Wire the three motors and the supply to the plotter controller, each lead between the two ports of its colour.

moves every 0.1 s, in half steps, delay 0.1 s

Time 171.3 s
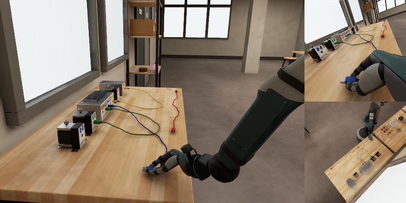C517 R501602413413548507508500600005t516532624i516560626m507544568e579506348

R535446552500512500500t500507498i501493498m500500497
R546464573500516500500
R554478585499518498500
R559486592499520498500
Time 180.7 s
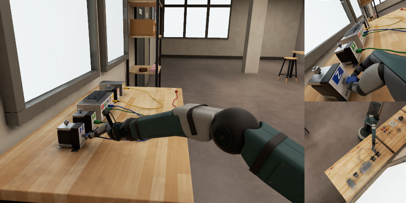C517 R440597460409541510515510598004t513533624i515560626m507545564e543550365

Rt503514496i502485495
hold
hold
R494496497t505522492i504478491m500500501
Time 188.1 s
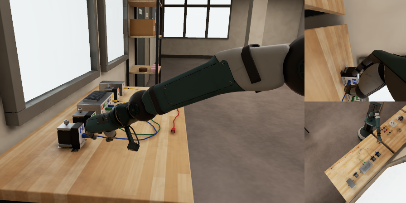C517 R461580419489573567401486499016t515525625i515568626m506543574e560510337

R509502481516484485500
R502500491508492494500
hold
hold
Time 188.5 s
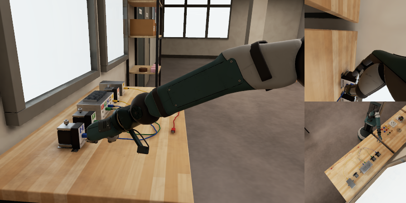C517 R463580415488565575401499485016t515525625i515568626m506543574e562508334

hold
B500500497
B500500488
R501500501 B500500473
R503500503 B500500458
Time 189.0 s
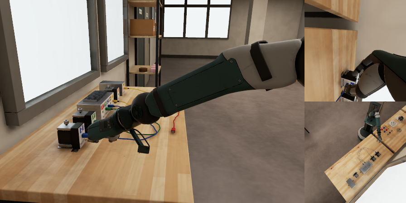C517 R464580416489565575401499486016t515525625i515568626m506543574e562509335

R503500503 B500500446
B500500436
R502500501500500500500 B500500430
B500500427
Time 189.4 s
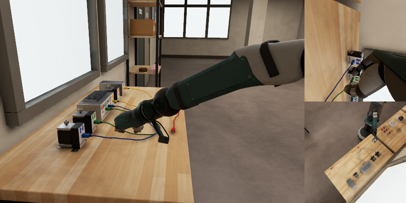C517 R485580436501565576400499502016t515525625i515568626m506543574e569509340

B500500428
B500500431
B500500438
B500500448
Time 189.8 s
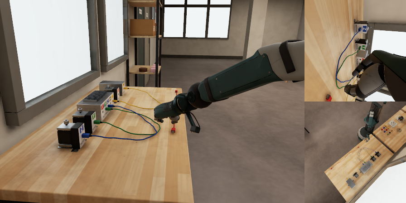C517 R518580458517565574403499523016t515525625i515568626m506543574e580509346

B500500460
R498498499 B500500474
B500500489
R498500500 B505500502
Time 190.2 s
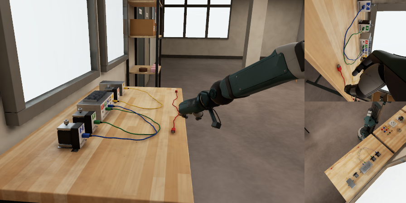C517 R540580467526565571407499536016t515525625i515568626m506543574e587509348

B516500514
R502502502 B529501524
R500502502 B540501533
B550502539
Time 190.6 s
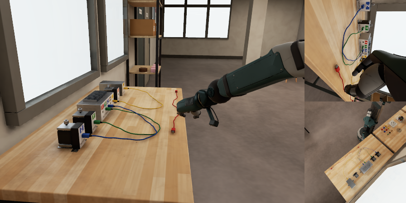C517 R535580471524565572405499532016t515525625i515568626m506543574e587509354

B557502546
B562503549
B564503551
R498500499 B564503551
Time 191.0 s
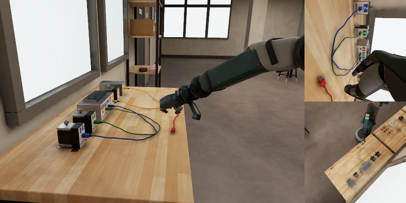C517 R520580482516565574402499521016t515525625i515568626m506543574e584508374

B561503548
B556502544
B548502538
R501498498500500500500 B539502531
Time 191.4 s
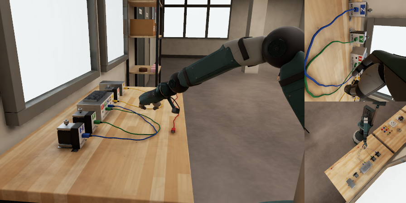C517 R498580494504565576400499506016t515525625i515568626m506543574e577509397

R501498498 B528501522
B515501510
R503498499
hold
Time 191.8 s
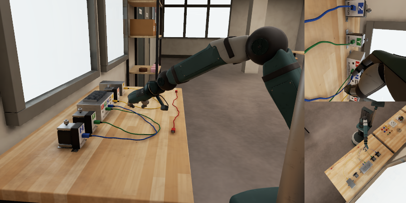C517 R485580501498565576400499498016t515525625i515568626m506543574e573509408

hold
hold
hold
hold
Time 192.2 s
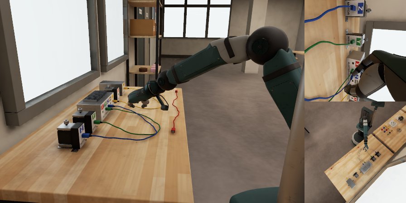C517 R485580500498565576400499498016t515525625i515568626m506543574e573509408

R528506498500504500500 B500500500
R561514493500506500500
R590518490498510499500
R608524488498514499500
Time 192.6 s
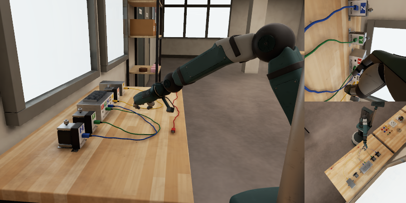C517 R493582499500565576400499501016t515525625i515568626m506543574e576507406

R617526489498516499500
R614528489498516499500
R595536493497514498500
R570544497498510499500
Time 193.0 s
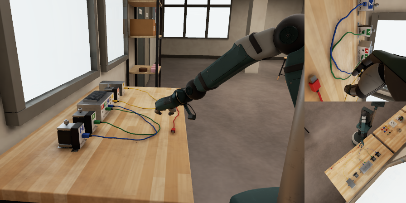C517 R517588496508566575401499512016t515525625i515568626m506543574e587501400

R539548500498506499500
R516544501
R503526502
R502508501
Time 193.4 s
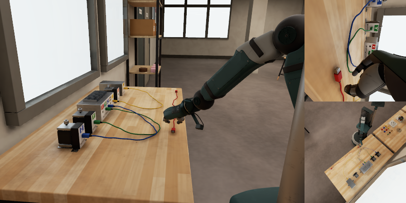C517 R524598495511567573401500515016t515525625i515568626m506543574e587502401

hold
hold
R499510504494502501500t500502500i500498500
R499520509492506502500t500505499i500495499m500500498
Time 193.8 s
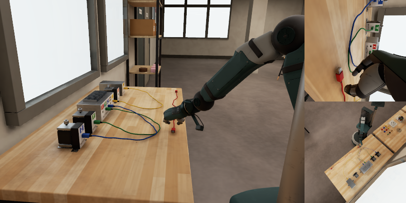C517 R525598496512567573401500516016t515525625i515568626m506543574e587502402

R499524509492506502500t500502500i500498500m500501500
R499524504492504502500
R499522502m500500501
R499520502t500505500i500495500
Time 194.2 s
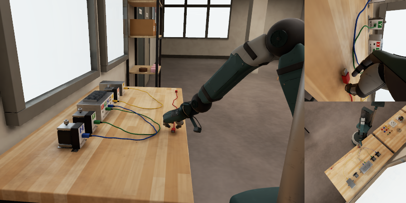C517 R524603497514572568402500519013t515527625i515566626m506544574e585504405

hold
Rt500506500i500494500
R500500500t500505500i501494500
Rt500501499i500498499
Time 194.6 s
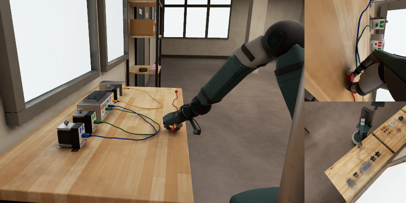C517 R524605497514572568402500519006t515532625i515562626m507543574e584504407

Rt500504498i501496498m500500498
R502500501499502502500m500500497
R501498503491506503500t501506499i501494499
R501496503479512505500t500506499m500500497
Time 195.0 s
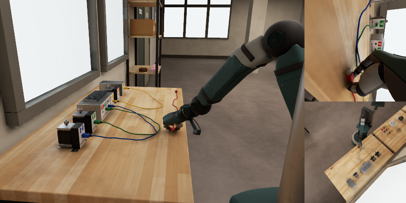C517 R524605497514573567402500520005t515532624i516561625m507544572e584505407

R499496504468522507500
R500496507462530513500m500500497
R502496508460536516500
R502496508463540518500
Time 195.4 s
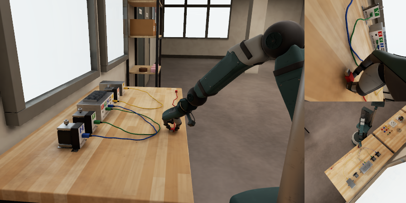C517 R524605497518587545407500538005t515532624i516560626m507544569e583505408

R502498508467542519500
R503500507469542520500
R504500505472544522500
R504500505476546524500t502506499
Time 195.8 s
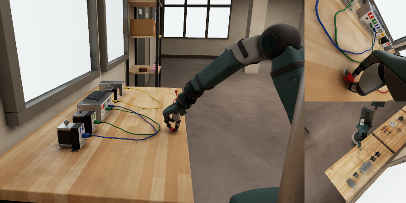C517 R524605498514598517424500565005t514532624i516560626m507544568e583506411

R505500506478546524500
R507500505480546525500
R508500503483546527500
R508502503487546530500
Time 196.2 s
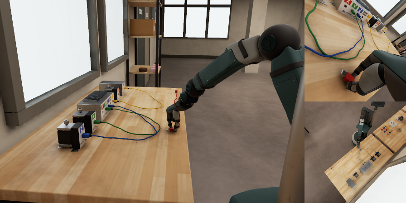C517 R524605498500600500447500585005t515532625i516560626m507544568e583507412

R506502502488546531500
R507502500489546534500
R508502498492544536500
R508502498497542537500
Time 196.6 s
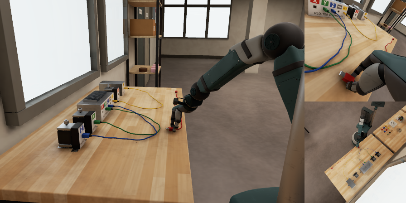C517 R525605498472596495483500599004t515532625i516560626m507544568e585506411

R507504497499540540500
R507506497502538543500
R508506496505534545500
R508508496507530546500
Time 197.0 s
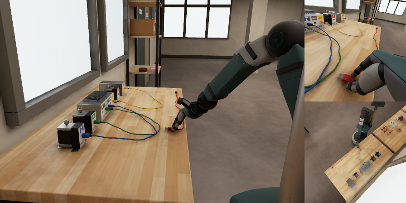C517 R525605498444583507512500599004t515533625i516560626m507544568e587505409

R507510497510526548500
R505510496513522548500
R504510498511516540500
R503508499509510528500
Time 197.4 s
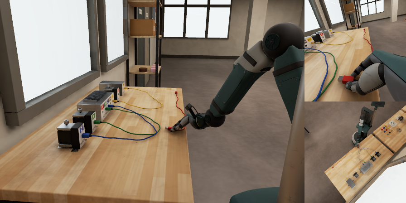C517 R526605497424561523529500596005t516532625i516560626m507544568e586506411

R503504499506506516500
hold
R500502500
hold
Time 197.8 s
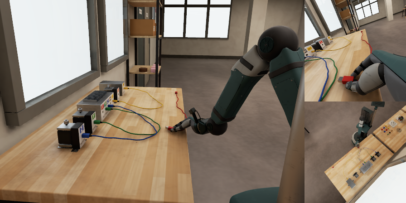C517 R526606497418548529534500594005t516532625i516560626m507544568e584508415

R499498502t501507498i501493498
R499474502t501512497i501489497m500500499
R496448502t501515495i502485495m500500497
R478440511498498499500
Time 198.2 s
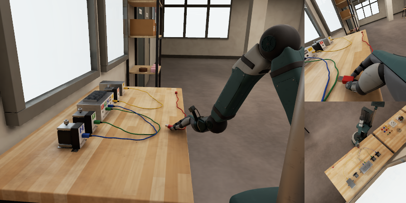C517 R526604498418549529534500594004t516533625i516560626m507544568e585507413

R454450524497494498500t502515495i503484494m500500497
R432470538497492498500m500501497
R419490543498490496500t501515495
R412500546498490496500
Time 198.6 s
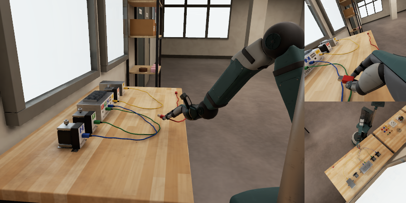C517 R517594502417550525530502595004t516533625i516560626m507544565e585506410

R412502546497492498500
R414500547495492497500
R414500547496492495500
R412502546498492496500
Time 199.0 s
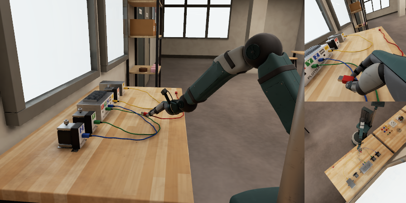C517 R495594513417554517523504597004t516533625i516560626m507545563e576513418

R412502546497492498500
R415502546497494498500
R419502543498494496500
R426504533499494497500
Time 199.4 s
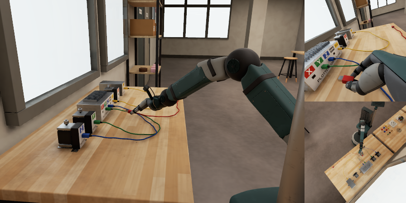C517 R479594522418556512518506598004t516533625i516560626m507545563e566524426

R435508523498494499500
R449510513500496500500
R458510508502496501500
R476506503
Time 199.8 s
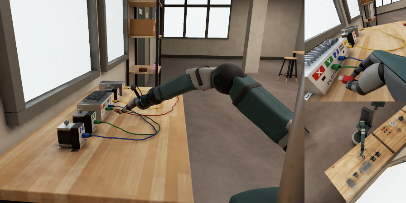C517 R463596527419558507514507599004t516533625i516560626m507545563e559535431

hold
hold
hold
R481500504498498496500
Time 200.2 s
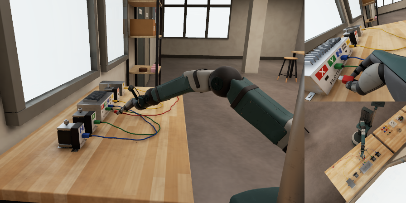C517 R461596527418557507513506599004t516533625i516560626m507545563e557538432

R461502507496494492500
R458504508496494492500
R467502506497496493500
R481498504498498496500
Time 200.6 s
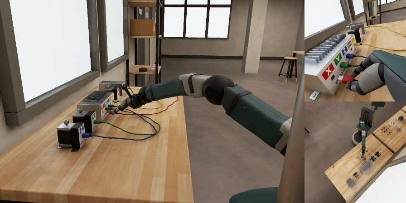C517 R454597528421561503510508599004t516533625i516560626m507545563e553545434

hold
R500500500
hold
hold
R496500499
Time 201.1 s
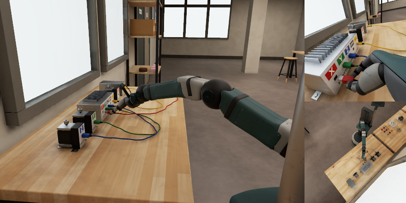C517 R452597529422562502510509599004t516533625i516560626m507545563e552548435

R490500500500498500500
R488500499
R490500500
R494500501
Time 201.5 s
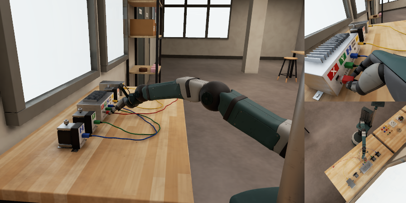C517 R451597529422562501509509599004t516533625i516560626m507545563e551550435

R494500501501500503500
R496500499501504513500
R497500498498510523500
R498500496497512529500
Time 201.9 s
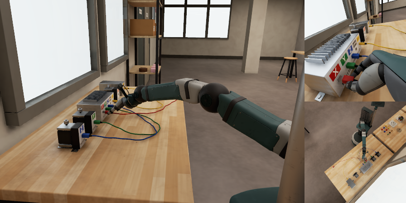C517 R449597529421561502509509599004t516533625i516560626m507545563e550551435

R498502496498512530500
R496502495498510530500
R495502497497510529500
R497502498497506518500
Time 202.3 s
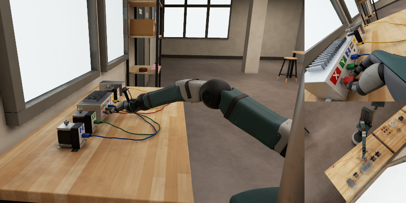C517 R449597528410543508515513598004t514533624i516559626m507545563e551548434

hold
hold
hold
hold
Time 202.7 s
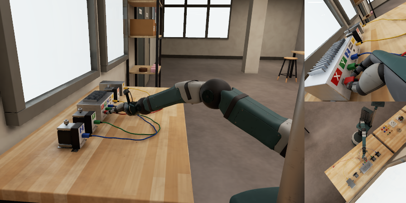C517 R448597528406533511517516597004t514533624i516559626m507545563e551548434

hold
hold
hold
hold
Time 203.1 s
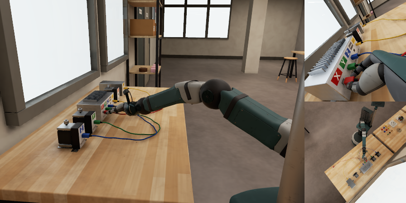C517 R448597528406534511517516597004t514533624i516559626m507545563e551548434

hold
hold
hold
hold
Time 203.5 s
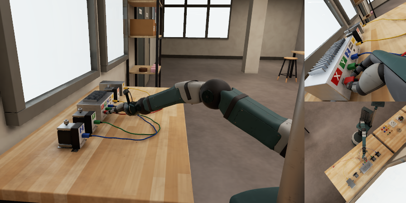C517 R448597528406534511517516597004t514533624i516559626m507545563e551548434

hold
hold
hold
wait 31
R500498500t503519494i503482493
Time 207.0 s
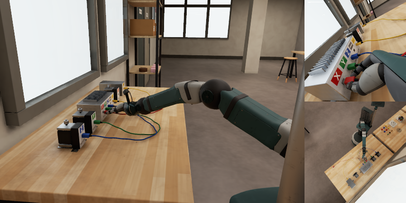C517 R448597528406534511517516597004t514533624i516559626m507545563e551548434

R497498501t504528489i504473488
R491498499t505531486i505470485
R485496497500498500500t505531486
R483498496
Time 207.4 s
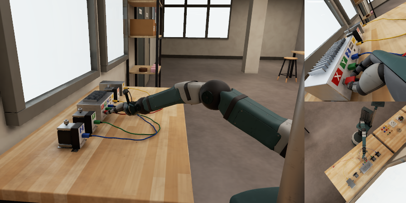C517 R447597528406534511517516597003t512534624i517559626m507545563e550549434

R481498496
R476500496501498503500
R475500495
R476502493500498500500
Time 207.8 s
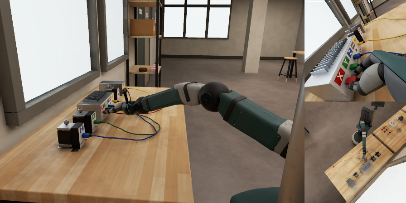C517 R446596528406533510516516597002t510535623i516560626m507545563e550550434

R483502493
hold
hold
R489502495
R495502497
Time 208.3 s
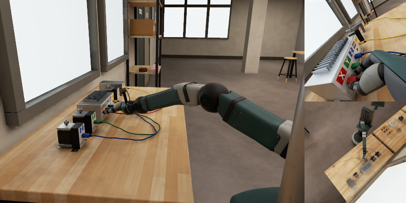C517 R445596528406533510516516597002t510536623i515560626m507545563e549551434

R501502498500500500500
R502502497
R501502496
R502500497
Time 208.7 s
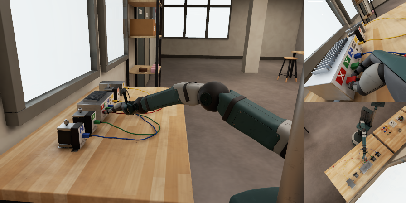C517 R445596528406534510516516597002t511536623i516560626m507545563e550550434

R502500497500500500500
hold
R501498498 B500500500
hold
hold
R501498498
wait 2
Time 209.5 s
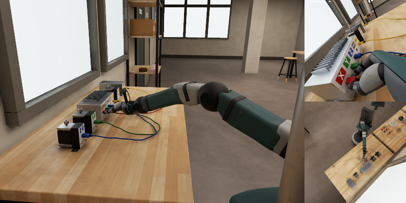C517 R445596528406534510516516597002t511535624i516560626m507545563e550550434

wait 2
Ri506468485
Rt507526489i505473487m500500501
Rt505511496i502487495m500500502
Rt504495500i500503499m500499506
Rt504491501i499508500m499499510
Rt504490501i499509500m499499510
R500500500i499507500m499500508
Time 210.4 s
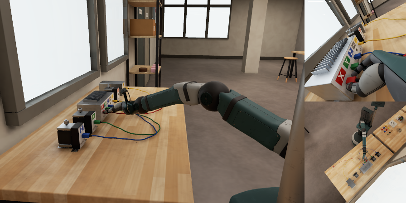C517 R446595528406534510516516597010t515529624i516565625m506543570e550550434

Rt500497500i499502500m500501505
hold
R504486498t500501500i500499500
R509458497
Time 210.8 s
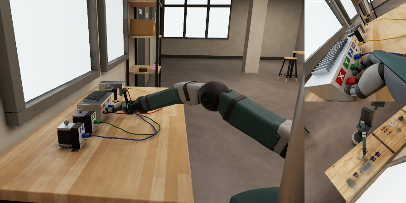C517 R446595528406534510516516597016t515525624i515569625m506543576e550550434

R515440481506496495500m500501500
R513442460513490485500m500500498
R507456437522482476500
R503476419527476468500
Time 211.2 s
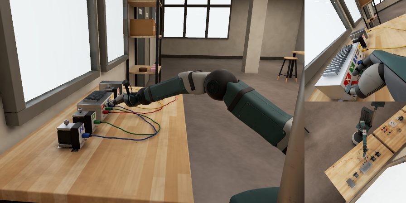C517 R449584522409540508512508599016t515525625i515569625m506544575e553540430

R500488410531472466500
R498492406534470465500
R496494404534470465500
R494492403533468467500
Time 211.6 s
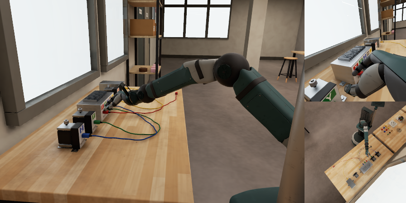C517 R450583503420560503491483598016t515525625i515568625m506544575e557526421

R494492403533468467500
R496494404533466467500
R496494404535466468500
R495494406535466471500
